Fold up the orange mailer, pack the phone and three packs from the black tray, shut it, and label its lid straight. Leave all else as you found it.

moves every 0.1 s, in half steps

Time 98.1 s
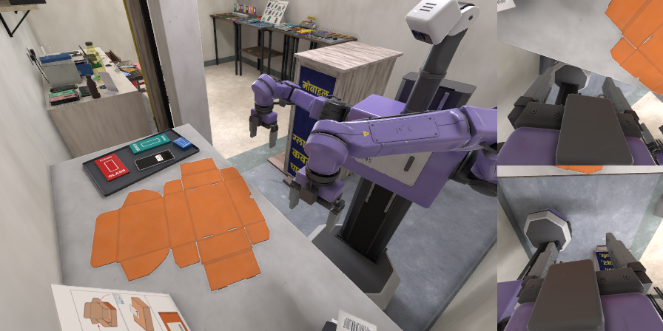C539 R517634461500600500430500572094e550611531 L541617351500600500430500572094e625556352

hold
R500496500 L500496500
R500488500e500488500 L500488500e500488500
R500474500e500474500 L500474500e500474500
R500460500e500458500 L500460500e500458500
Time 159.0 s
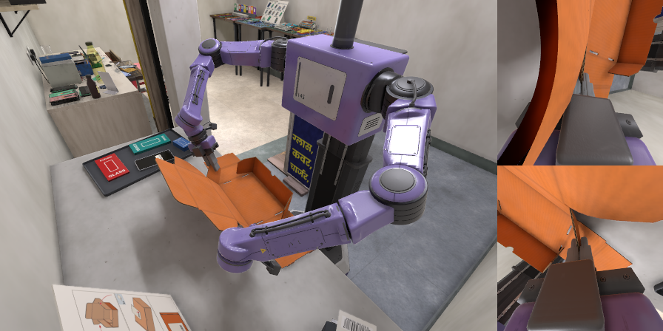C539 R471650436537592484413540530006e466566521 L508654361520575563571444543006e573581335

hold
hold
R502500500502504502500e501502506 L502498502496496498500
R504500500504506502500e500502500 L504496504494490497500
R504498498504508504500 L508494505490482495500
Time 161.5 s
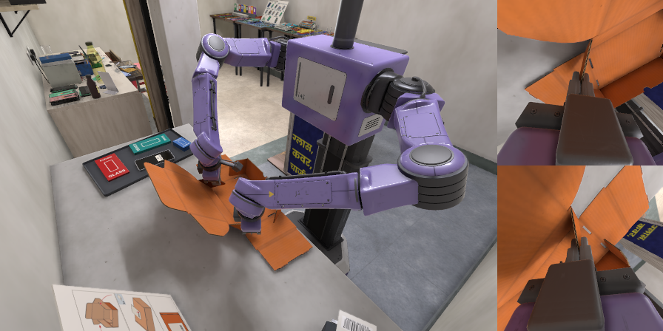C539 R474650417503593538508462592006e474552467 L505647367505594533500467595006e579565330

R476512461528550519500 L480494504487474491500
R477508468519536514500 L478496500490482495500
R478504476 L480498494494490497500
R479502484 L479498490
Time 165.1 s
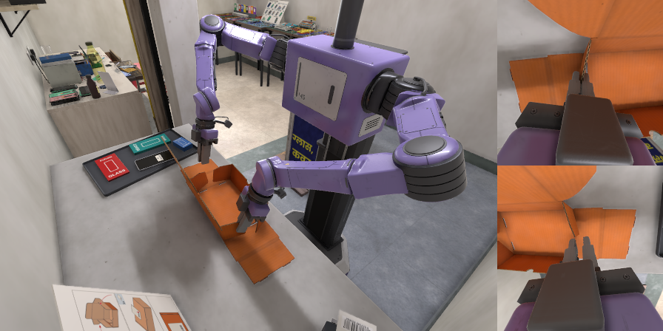C539 R461636433492596474436515575014e468545520 L496651368461591488469499595006e577561331

R463492609490516437500e536554630 L504506502501500506500
R453514610486514440500 L504506498506500505500
R445530607479510450500 L504504496510500505500
R438546602474506461500 L505504494512500505500
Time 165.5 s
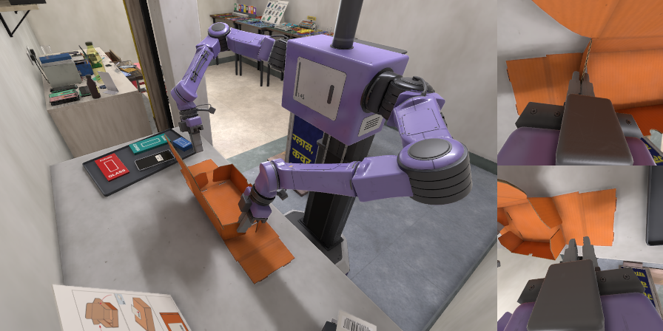C539 R453638451520592465450540577014e474554539 L496652368457590491469495595006e579562330

R434556596469502469500 L505504494513500507500
R435556586470500477500 L505504494513500507500
R445546571473500483500 L505506494515500508500
R461532548481500490500 L503506494513500507500
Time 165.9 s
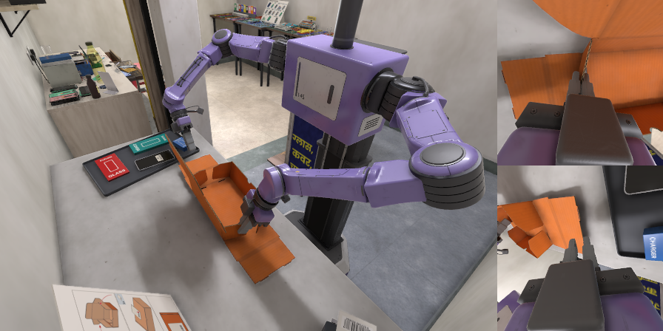C539 R444646464531582452457557570014e477562545 L497652367454589496470488595006e584563329

R479518526 L503506494512500505500
L502504496508500503500
L502504496
hold
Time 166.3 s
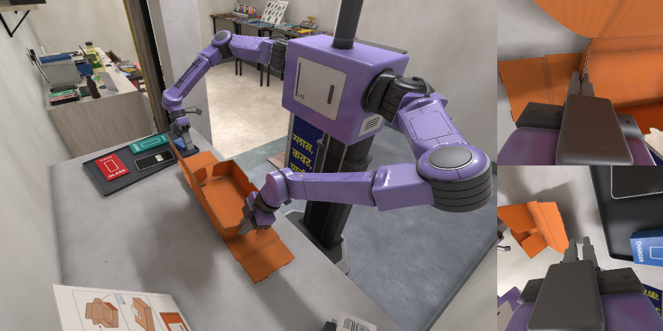C539 R442648467533579448458561567014e477563545 L497652367451587501470482594006e587564328

hold
hold
R505510488500500500486
R512520477
R519534466
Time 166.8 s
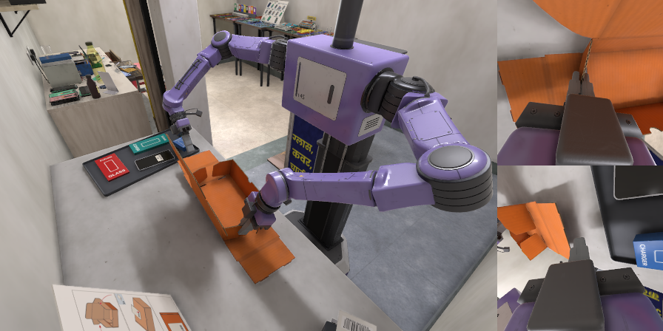C539 R443650465533579448458561567000e476563545 L497652366451587501470482594006e587564328

R524544458500498500500
R525552454
R526552456
R521524466496500498500
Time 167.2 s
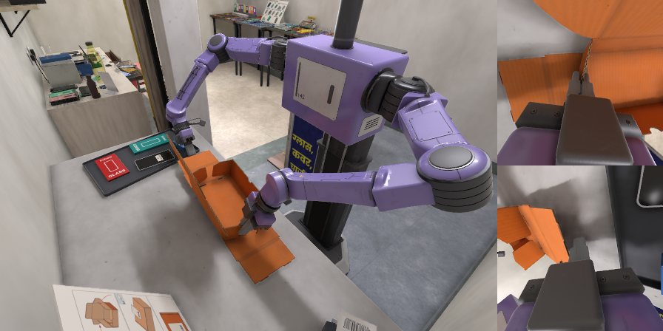C539 R447658458533579448458561567000e473565539 L497652366451587501470482594006e587564328

R516492475492500495500
R514468479489500493500
R514460477485500490500
R517458471481500488500
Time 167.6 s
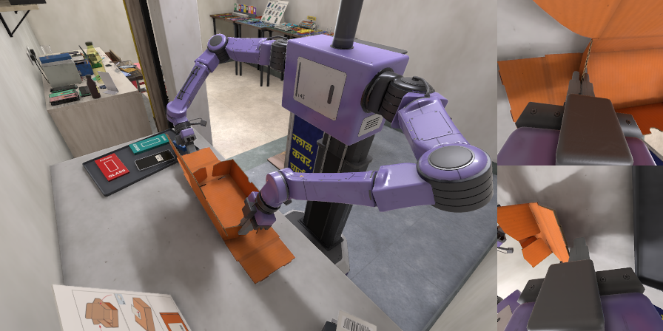C539 R449654454537574443460567562000e473565539 L497652366451587501470482594006e587564328

R521456468479500488500e505508509
R521452466485500490500e507502513
R524448464
R524448462
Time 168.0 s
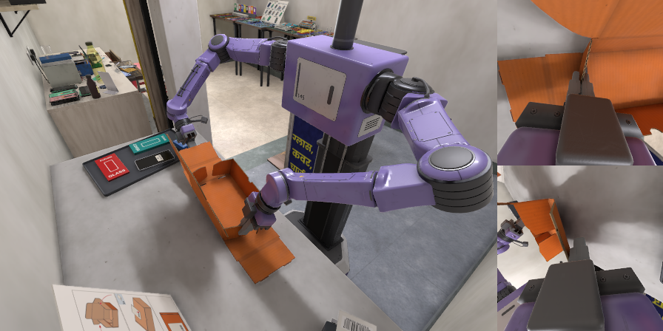C539 R452647449540568438464574557000e474566540 L497652366451587501470482594006e588564328

R526450458
R524464462 L498502502492500495500
R521478468 L498500504487500491500
R514494475508500505500 L495500508481500488500
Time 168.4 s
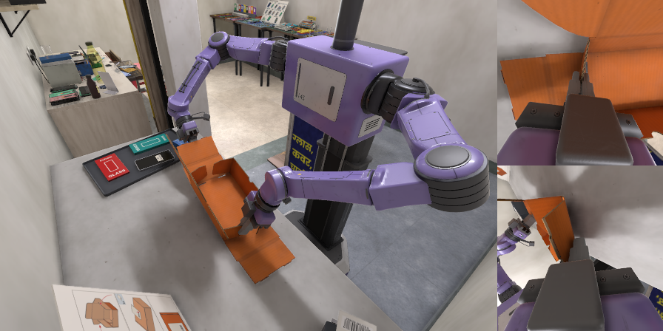C539 R457640442540567438464574557000e473563540 L497652367453588497469487594006e586564328

R512500479517500510500 L495500508481500486500
R510496481523500514500 L495500508481500488500
R512490481523500516500 L497502506481502490500
R507490489517500512500 L498502502487502493500
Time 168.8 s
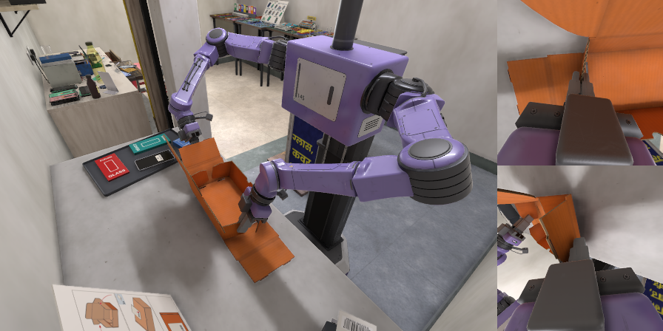C539 R458640440535576445459565564000e472559537 L496652368458590490469496595006e579562330

hold
R500496500
L500502500
hold
hold
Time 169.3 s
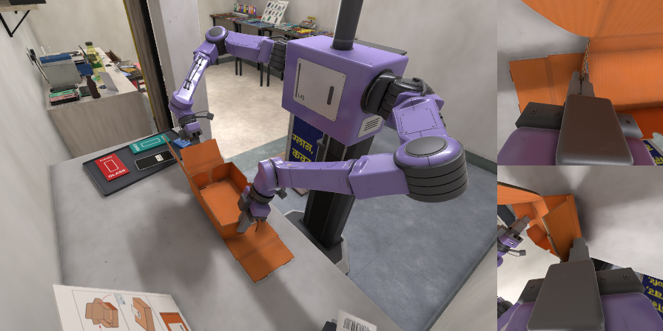C539 R459639439533579449457561567000e471557536 L496652368459591488469498595006e578561331

R495506506504500502540 L499502506494488497500
R495512508508500505540e498502498 L497502514492474497500e462506514
R502504496511500507540 L494502522490464497500
R516488477513500509516 L492504523490460497500
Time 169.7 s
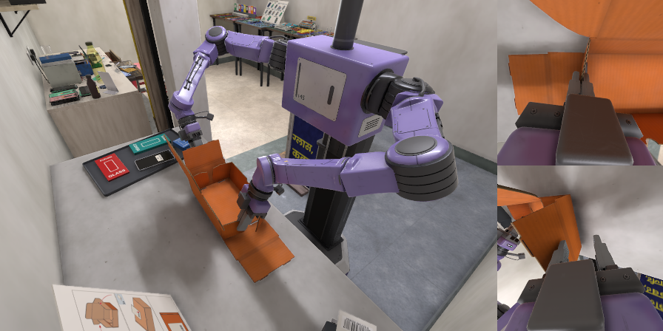C539 R458640440532581451456558569050e471557535 L496652370462590481458501591006e573562333

R526474460513500509500 L490506521488460499500
R531468453513500509500 L492510519488462503500
R531470451515500510500 L494514516487464509500
R531476451517500512500 L496516516487468513500
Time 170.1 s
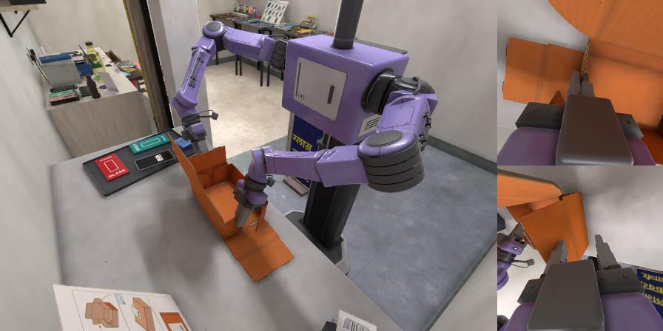C539 R463636433527587458453550573055e469551528 L494652373465588467439505579006e563563338

R531492451519500516500 L499514512491478511500
R531512451518502520500e490456417 L499510506493490505500
R525528452515502528500e495458411 Le496510504
R520540460510502537500
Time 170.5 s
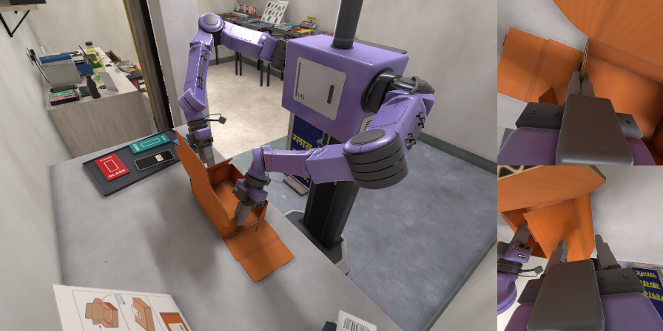C539 R467637426517593468449536578055e467543515 L494653375464585461431504573006e560564340

R511544469506502543500
R508546479506504545500
R503546488508506543500e527448386
R498550498510508543500e529464388
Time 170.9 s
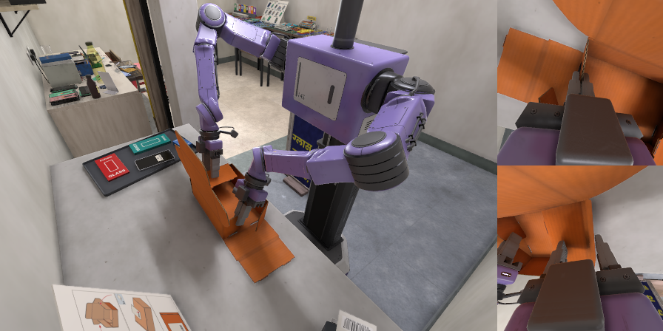C539 R469643421493596472444520581055e470534498 L494653374464584460431504573006e560565340

R491552509512508543500
R486552517512510543500
R482550520508508541500
R482548520505504535500
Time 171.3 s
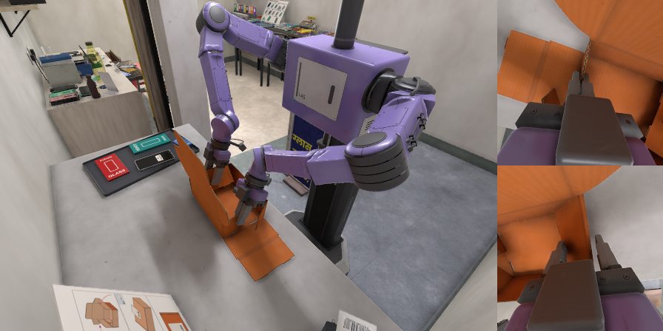C539 R468650422469593478445502584056e473533484 L494653375463584461432504573006e560565340

R482542518504502524500
hold
hold
hold
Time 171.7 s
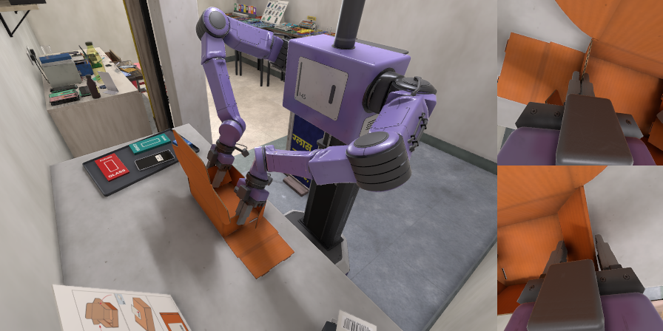C539 R468653423461589476446499584057e472536481 L495653375463584462433504574006e560565340

hold
hold
hold
hold
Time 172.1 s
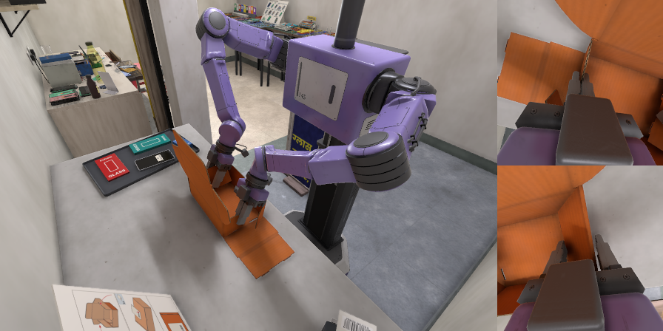C539 R467653423460589476446498584056e472536481 L495653375463584461432504574006e560565340

hold
hold
hold
hold
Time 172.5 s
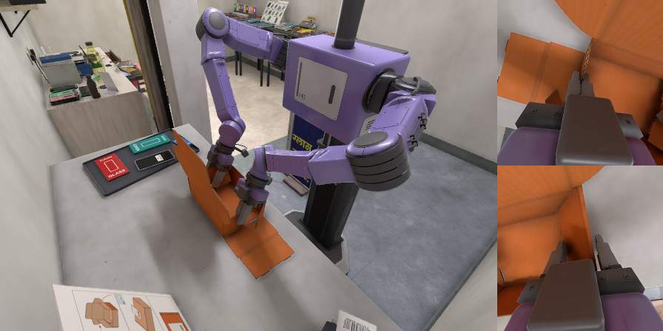C539 R467653423460589476446498584056e472536481 L495653375463584461432504574006e560565340

hold
hold
R489516511
hold
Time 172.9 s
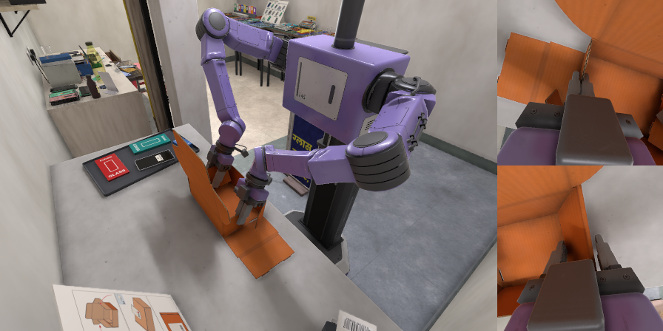C539 R467654423460589477446498584056e472536481 L495653375463584461432504574006e560565340

L497508492498498498540
R493510505 L497508492498498498540
R500502498502500500497 L498504498498498498540
R507490493498500500508 L507478509498498498540
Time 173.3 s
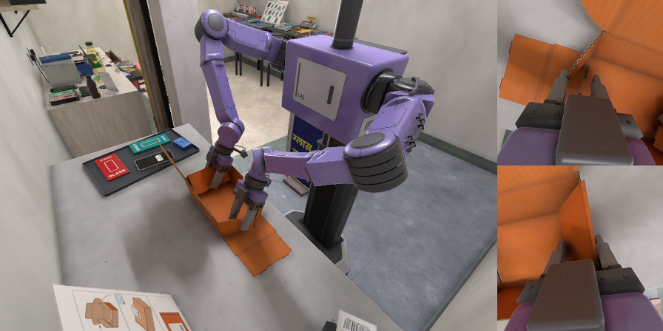C539 R466655424460589478446496584056e472536481 L494654374464584461432505573046e560565340

R511486491496500500500 L520454522500500498536
R509488493 L527434529501514494500
R505494494 L532430527499534488500e532456481
L525444514500558478500e549464473
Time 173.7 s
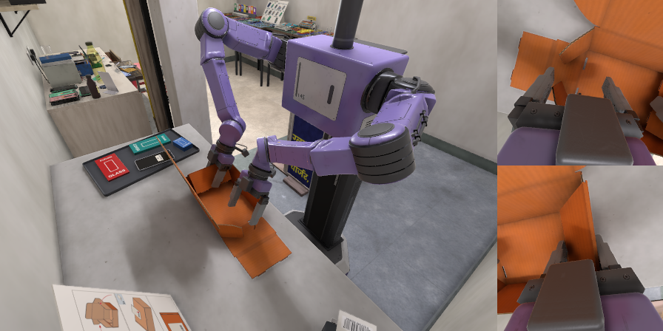C539 R468653423461589476445499584055e472536481 L498645378464585463437507577094e562559339

L518464502499576470500e559478468
L511482491499588464500
L509490489499592464500
L507492487501596464500e546492480
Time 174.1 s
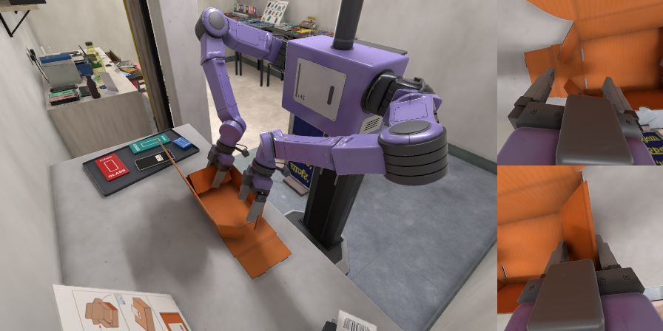C539 R468653422460589476445498584055e473536481 L500641378467592478480515597094e571556334

L507492487501596464500e531496487
L506492484501596464500e523498490
L506492484499596464500e506502497
L505494486499596464500e494506501
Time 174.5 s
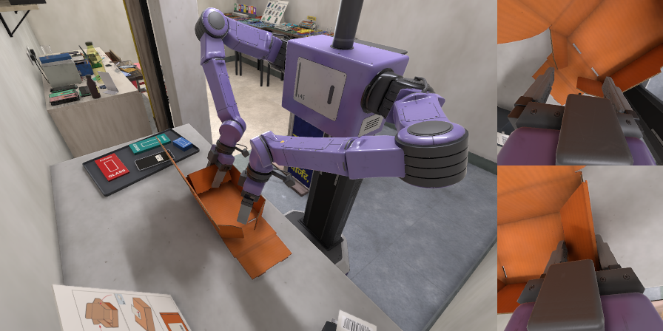C539 R468653422460589476445498584055e473536481 L502639375479598494536513592094e575555332

L507494487499594464500e485506505
L507494489501582468500e479506508
L505496490501566474500
L503496494500542484500
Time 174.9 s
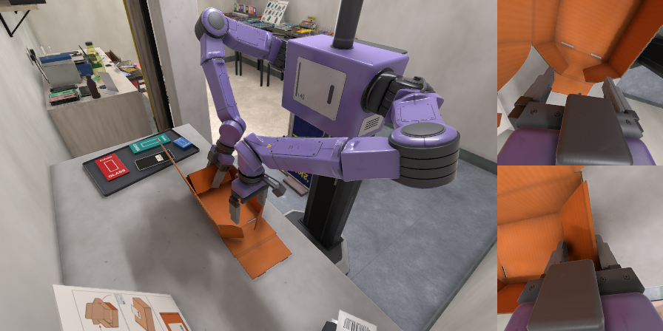C539 R468653422460589476445498584055e473536481 L503638373497600500576503565094e573556333

hold
L502500500500508498500
hold
hold
